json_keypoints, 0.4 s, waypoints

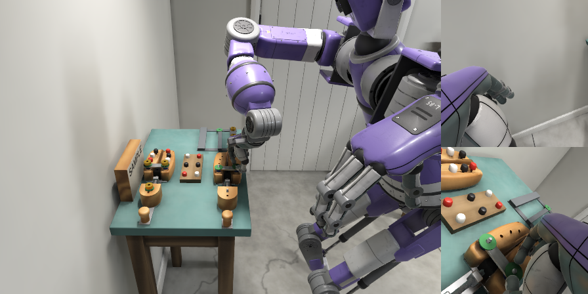R 396 -27 53, 0 -1 -100, 38 -93 1, 9, tips 18 29 107, 18 63 108, 6 44 64, -10 42 57. L 269 441 332, 0 0 -100, -98 -18 0, 96, tips 15 12 123, 21 -106 124, 4 -106 125, -13 -107 122. Base. Camera 438 709 573, 1 -85 -52, -100 -1 0
{"right": {"points": [396.3, -26.3, 172.6, 390.8, -13.7, 52.5, 401.9, -40.8, 52.7], "thumb": [17.9, 29.3, 106.9], "index": [17.9, 62.9, 108.3], "middle": [6.2, 44.4, 64.3], "ring": [-9.8, 42.3, 56.8]}, "left": {"points": [269.7, 440.9, 452.0, 212.1, 430.7, 332.2, 326.2, 451.2, 331.7], "thumb": [15.1, 12.0, 123.1], "index": [21.1, -105.7, 124.2], "middle": [4.0, -106.2, 125.3], "ring": [-12.5, -106.9, 121.5]}, "base": [0.0, 0.0, 0.000]}

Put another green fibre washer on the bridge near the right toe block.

{"right": {"points": [396.3, -26.3, 168.9, 392.5, -18.0, 48.8, 400.1, -36.5, 49.0], "thumb": [17.9, 33.1, 104.8], "index": [18.8, 57.1, 105.9], "middle": [6.2, 43.9, 64.9], "ring": [-9.7, 42.0, 57.6]}, "left": {"points": [269.9, 440.8, 452.0, 212.2, 430.6, 332.3, 326.4, 451.0, 331.7]}, "base": [-0.2, -0.2, 0.000]}
